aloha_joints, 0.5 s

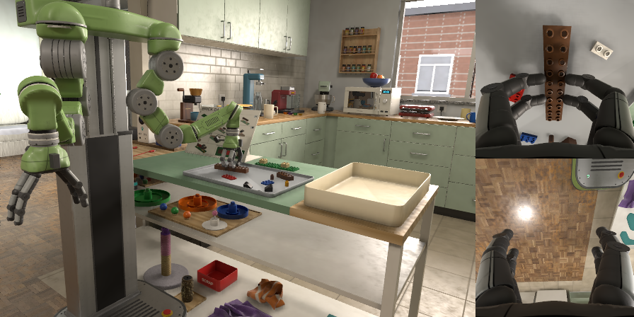R joints 36 -39 90 66 108 161 -18, 353 -394 114, 0 0 -100, 0 100 0, 126, tips 18 -74 147, 18 74 147, -18 74 147, -18 -74 147. L joints 67 -36 62 88 118 151 -27, 198 474 32, 0 0 -100, -22 97 0, 26, tips 18 21 130, 18 -20 130, -18 -21 130, -18 21 130. Torso joints 679. Base. Camera 1162 -743 407, -59 78 -21, 79 61 3
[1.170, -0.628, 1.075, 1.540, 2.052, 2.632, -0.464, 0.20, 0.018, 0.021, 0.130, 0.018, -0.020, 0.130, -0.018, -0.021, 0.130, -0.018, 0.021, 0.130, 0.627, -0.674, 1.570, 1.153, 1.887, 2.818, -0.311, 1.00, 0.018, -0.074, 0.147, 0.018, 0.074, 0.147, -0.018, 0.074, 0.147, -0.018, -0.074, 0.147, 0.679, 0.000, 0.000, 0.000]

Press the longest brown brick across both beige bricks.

[1.170, -0.637, 1.100, 1.529, 2.036, 2.651, -0.480, 0.09, 0.018, 0.014, 0.127, 0.018, -0.007, 0.124, -0.018, -0.008, 0.124, -0.018, 0.007, 0.123, 0.627, -0.674, 1.570, 1.153, 1.887, 2.818, -0.311, 1.00, 0.018, -0.074, 0.147, 0.018, 0.074, 0.147, -0.018, 0.074, 0.147, -0.018, -0.074, 0.147, 0.679, 0.000, 0.000, 0.000]
